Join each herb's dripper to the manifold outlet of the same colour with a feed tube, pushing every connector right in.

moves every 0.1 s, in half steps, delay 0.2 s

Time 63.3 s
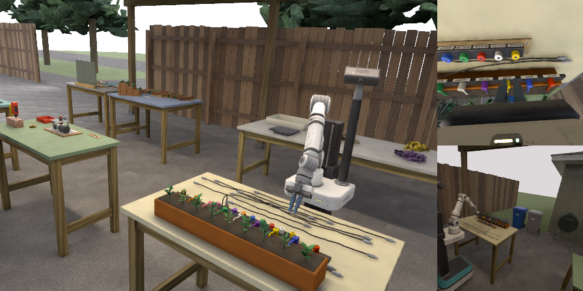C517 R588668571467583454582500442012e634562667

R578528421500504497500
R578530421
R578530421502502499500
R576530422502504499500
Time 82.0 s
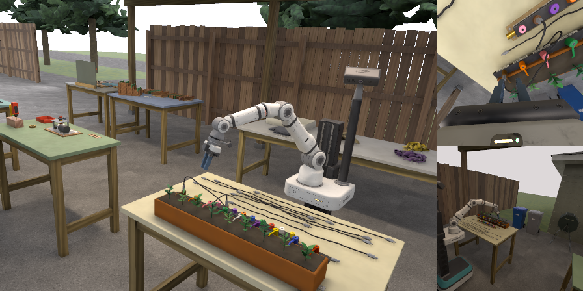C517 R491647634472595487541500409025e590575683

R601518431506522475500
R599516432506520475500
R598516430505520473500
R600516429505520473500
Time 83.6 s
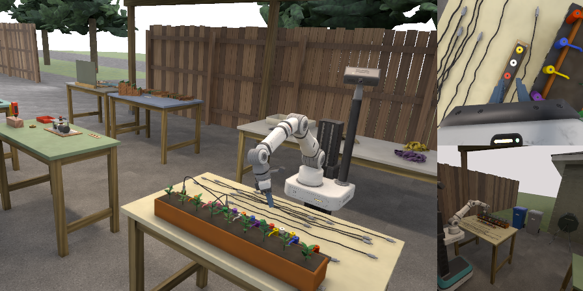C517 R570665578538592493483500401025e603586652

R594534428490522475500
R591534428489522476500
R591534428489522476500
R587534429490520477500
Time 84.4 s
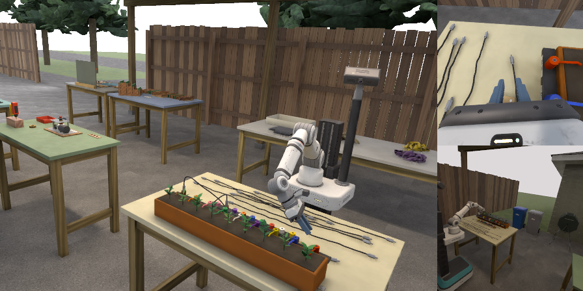C517 R606679549561573470456501410025e611594640

R528538481493510491500
R516520488
R508508497
hold
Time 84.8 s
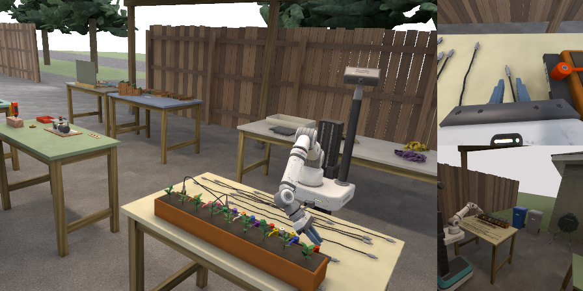C517 R615688543565565460448500415025e612599636

hold
hold
R515508493
R532518485500498500500
R549528479500496500500
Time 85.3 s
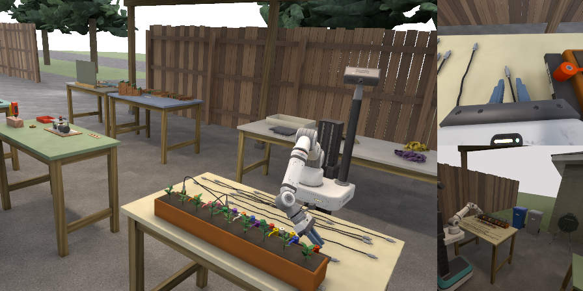C517 R616689542565565459447500415025e612599635

R553530476500496500500
R548530480500496500500
R538530483
R521530491
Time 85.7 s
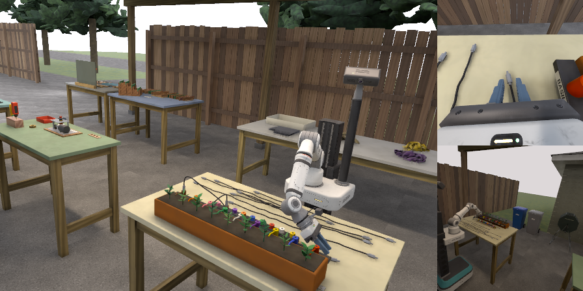C517 R624694539565565461449500414025e616603632

R509526498
R500514500
hold
hold
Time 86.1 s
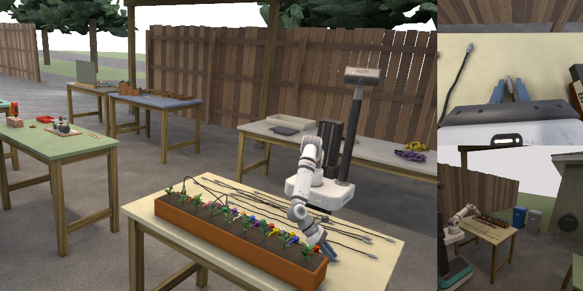C517 R629700537566565462449500414025e618607629

hold
R500500500500500500475
hold
hold
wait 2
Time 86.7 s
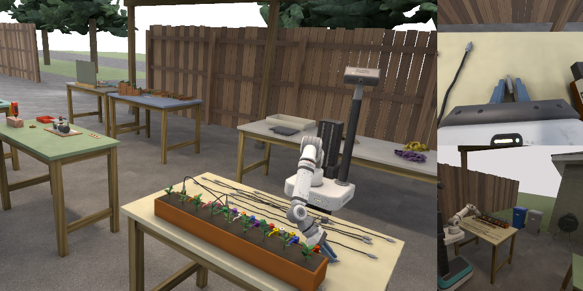C517 R629701537566565461449500414019e618607629

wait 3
R501506502
R501518502e500518500
R501532502e500534500
R501546502e499542498
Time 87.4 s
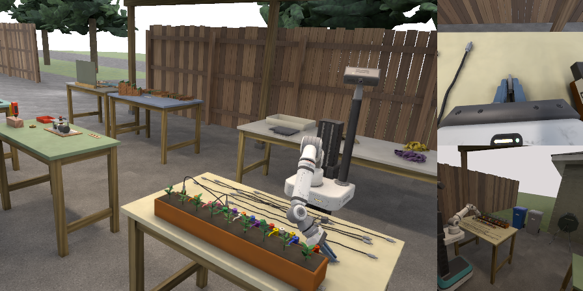C517 R629701536566564461449500414014e618607629

R501552502e499536496
hold
hold
hold
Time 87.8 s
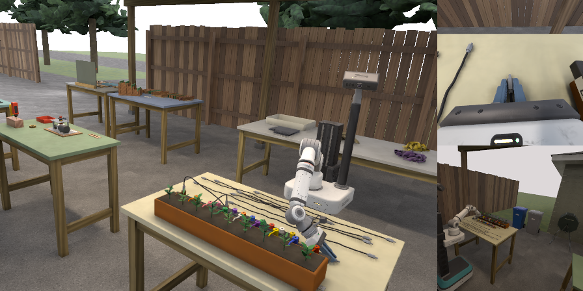C517 R629701536568562460449499414014e618612630

hold
R504542505509494511500
R506528508511488517500
R510508515515480522500
R513488523514476524500
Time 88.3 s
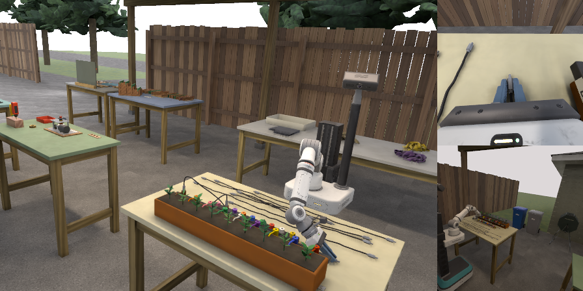C517 R629701536567563462451499413014e618612630

R516462523513472526500
R515440519510470525500
R518436516510470525500
R523442513510470525500
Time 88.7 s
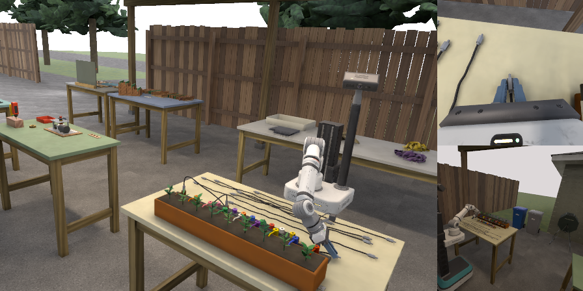C517 R631696540561576478466500406014e622608630

R530442509508470527500
R532442508505470526500
R533444507503470526500
R533446507503470526500
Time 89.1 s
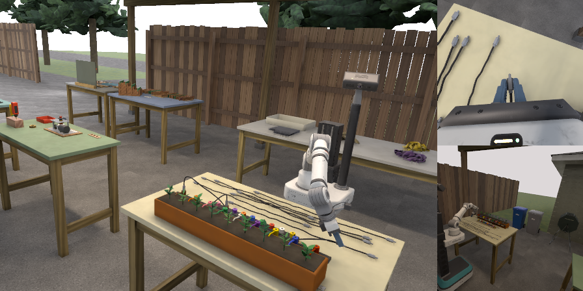C517 R635686542551586493484501401014e629604631

R532444505501470527500
R532442502498470527500
R532444502498470527500
R532444502497470525500
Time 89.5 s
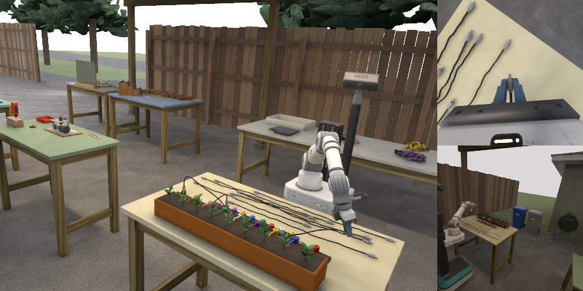C517 R642673544532595504507502400014e637600631

R532444502495470527500
R532442502494470525500
R534442501493470526500
R533442500491470525500
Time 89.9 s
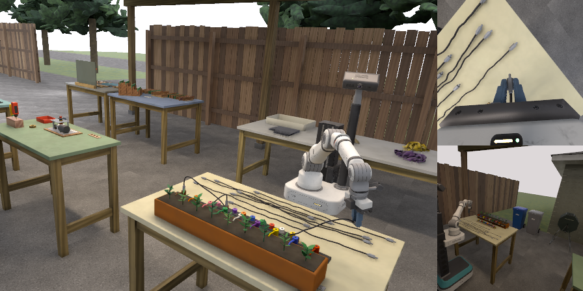C517 R649662544513599506528502404014e645597633

R532440498489470524500
R529438498489470524500
R526436497489470524500
R522432498487470523500
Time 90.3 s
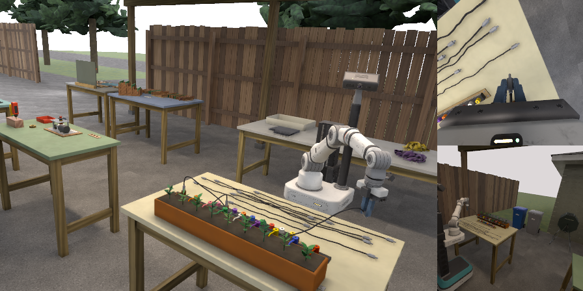C517 R655650544496600501547503412014e653593636

R514426499486468521500
R510420500483468521500
R507416499482470519500
R502412499481470518500
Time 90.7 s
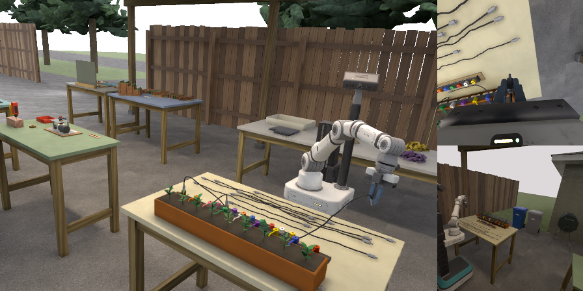C517 R659636543482598489565504424014e659587641

R499410498481470518500
R499410498480470516500
R502408499478470517500
R502408499477470516500
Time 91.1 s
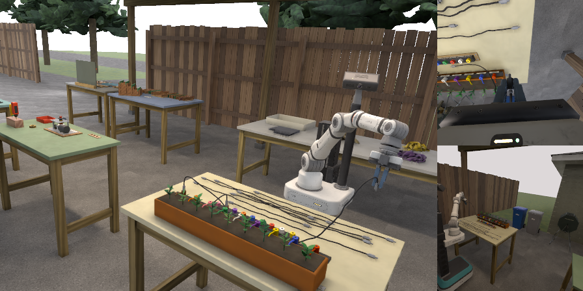C517 R659619543474592472579504438014e661580649

R504408499477470513500
R503408498476470511500
R503410498477468510500
R504412499476470509500
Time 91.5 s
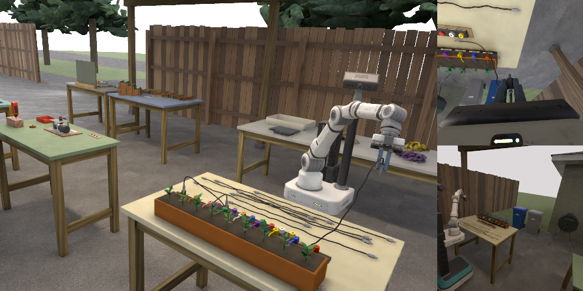C517 R660600542473584452590503456014e661572659

R504418499478472507500
R504426499479476506500
R504438499482480504500
R504452499487484503500
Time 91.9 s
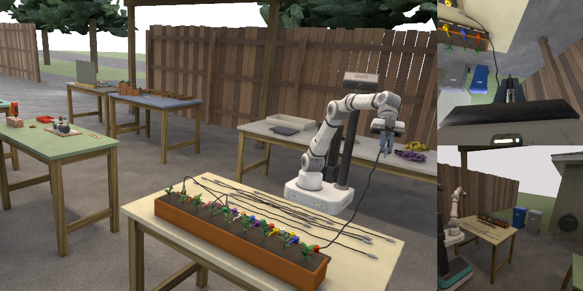C517 R661583542480573435597503474014e659567667

R501470502491490502500
R500488500
hold
hold
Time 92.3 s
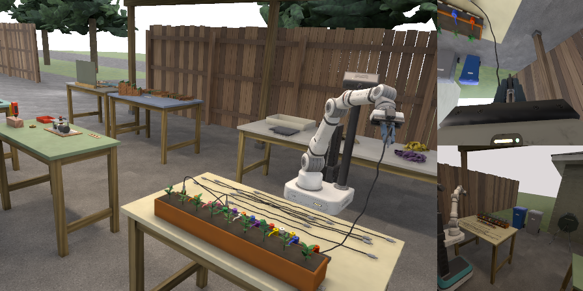C517 R661575542486568428599503483014e657565672

hold
hold
hold
hold
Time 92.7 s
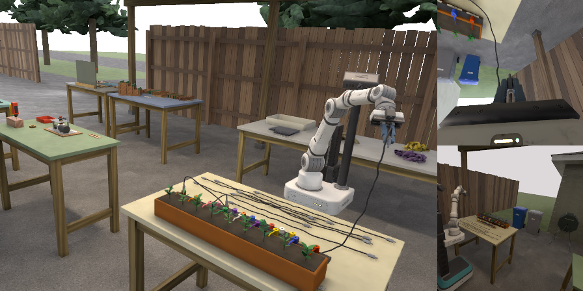C517 R661575542486568428599503483014e657565672

hold
hold
R501480502496500498500
R500462503491500495500
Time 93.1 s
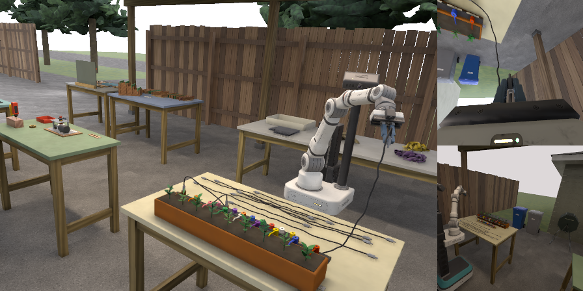C517 R661575542486568428599503483014e657565672

R498446507491500495500
R496444508492500499500
R493444508491500502500
R492444509491500502500
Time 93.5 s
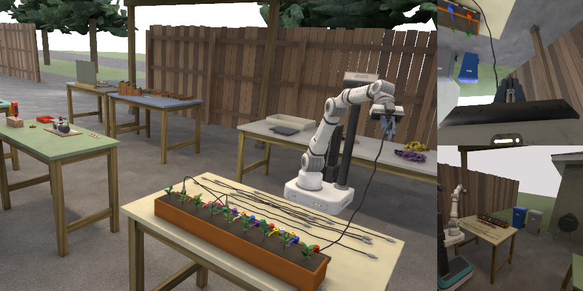C517 R661567543487564425599500483014e657564673

R486444514491500502500
R481448515491500502500
R476454519493500501500
R470462524496500501500
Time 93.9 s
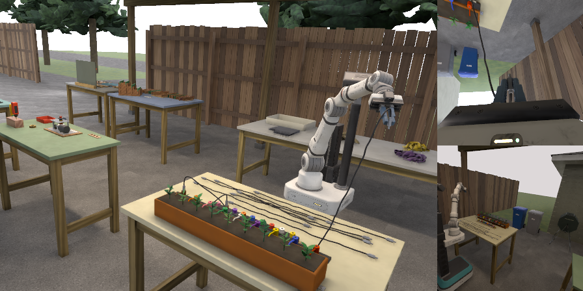C517 R659556544487560421599500483014e656564673

R464474526
R461490528
R456508532504500499500
R453524534507502499500
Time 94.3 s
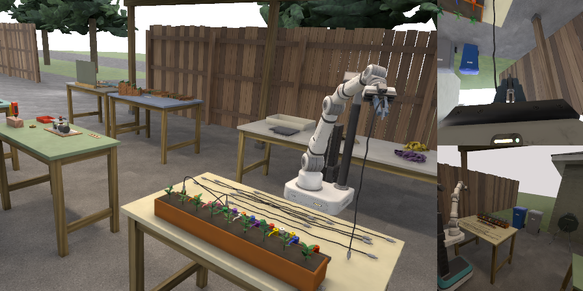C517 R653550549486557419599500483014e654563676

R452534533506504498500
R452542533504506499500
R443550540503508500500
R435558546504510499500
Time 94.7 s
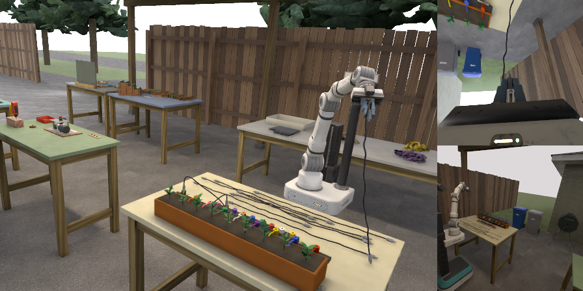C517 R643555555486560421598499482014e651560684

R427566553504512499500
R425568554504512499500
R425570554506512501500
R424568552507512499500
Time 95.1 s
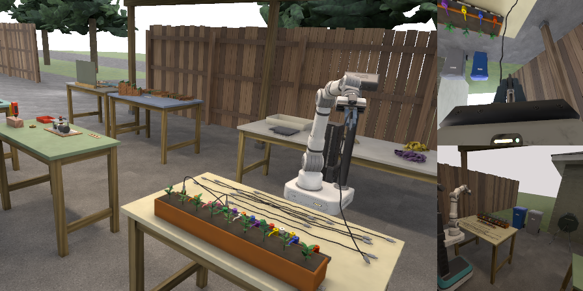C517 R630567565481562424597499475014e650557697

R424570552506514498500
R424570552506514498500
R424568555504512499500
R425568554504512499500
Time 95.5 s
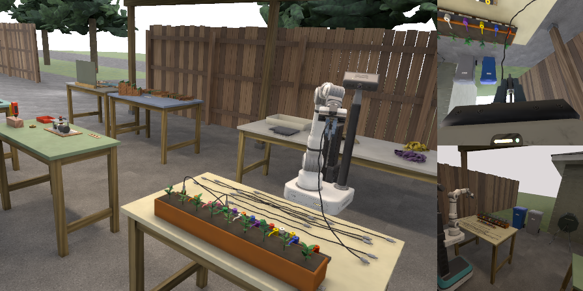C517 R615581575475565428594499467014e649555707

R422570554506512498500
R421568552506514498500
R418566547506514498500
R416564546504512499500
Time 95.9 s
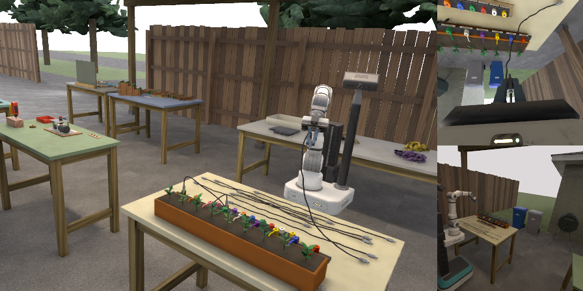C517 R600595586470568433591499459014e650555713

R412562544504512499500
R408560542504512499500
R406558536506514498500
R405558534506514498500
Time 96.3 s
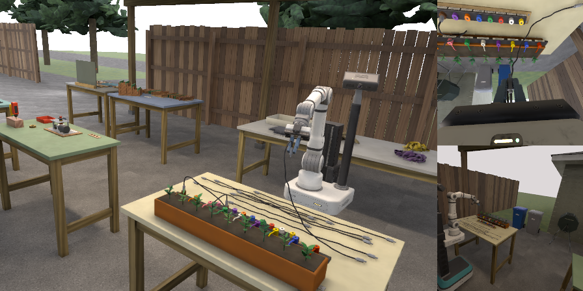C517 R583608595466570437588499452014e650555712

R405556534504512499500
R405554534504512499500
R405554534503512498500
R405556534505514496500
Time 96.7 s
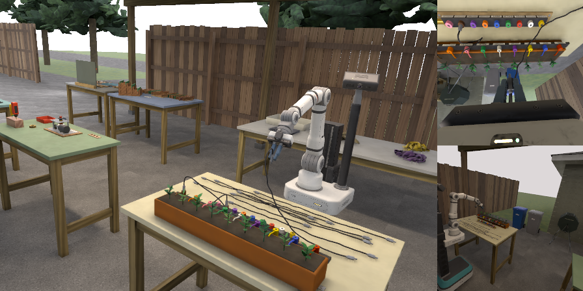C517 R564619602462573443583500445014e645556707

R408554535503512498500
R414550533504512499500
R424544529504510499500
R435538524503510498500
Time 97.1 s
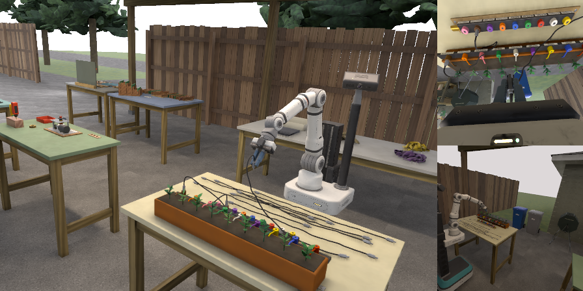C517 R545630609459575448578499438014e636557700

R446530519502508499500
R460524517
R477512510500502500500
R492504503500502500500
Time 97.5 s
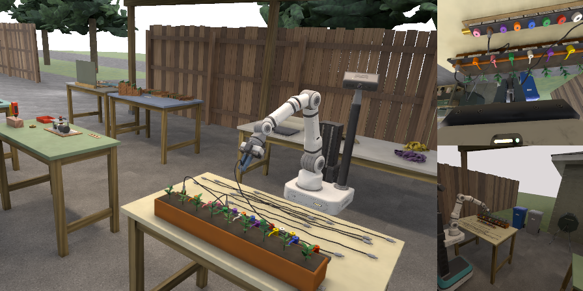C517 R532638614457577452574500433014e627560696

hold
hold
hold
hold
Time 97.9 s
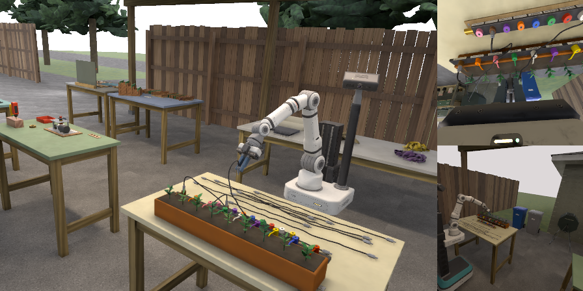C517 R531639614457577453574500432014e625560695

R500502500
R500512500e500510500
R498526501e500524500
R500538500e500538500
R500548500e499544498
